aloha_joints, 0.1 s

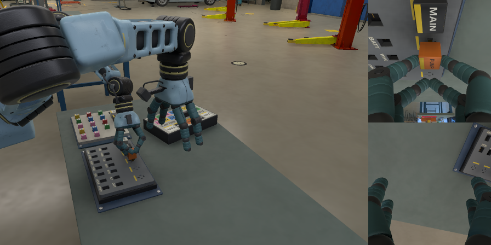R joints 26 121 -18 123 -61 84 110, 332 -397 273, 0 0 -100, 0 100 0, 112, tips 19 -66 131, 19 66 131, -19 66 131, -19 -66 131. L joints 102 2 -124 90 -54 35 46, 388 -122 64, -14 -43 -89, 95 -30 0, 22, tips 18 20 130, 19 -19 131, -19 -6 126, -19 6 126. Torso joints 709. Base. Camera -56 -840 599, 61 64 -46, 73 -68 2
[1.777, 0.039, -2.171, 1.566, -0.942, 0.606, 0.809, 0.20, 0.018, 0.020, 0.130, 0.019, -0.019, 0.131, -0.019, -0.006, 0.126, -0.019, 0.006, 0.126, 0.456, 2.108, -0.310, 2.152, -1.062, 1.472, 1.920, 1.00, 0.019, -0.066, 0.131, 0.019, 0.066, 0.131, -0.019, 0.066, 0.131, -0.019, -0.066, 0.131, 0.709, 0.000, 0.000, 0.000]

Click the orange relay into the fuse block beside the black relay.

[1.767, 0.034, -2.177, 1.559, -0.946, 0.599, 0.807, 0.07, 0.018, 0.008, 0.126, 0.019, 0.000, 0.124, -0.019, -0.002, 0.125, -0.019, 0.002, 0.125, 0.456, 2.107, -0.310, 2.152, -1.062, 1.472, 1.920, 1.00, 0.019, -0.066, 0.131, 0.019, 0.066, 0.131, -0.019, 0.066, 0.131, -0.019, -0.066, 0.131, 0.709, 0.000, 0.000, 0.000]
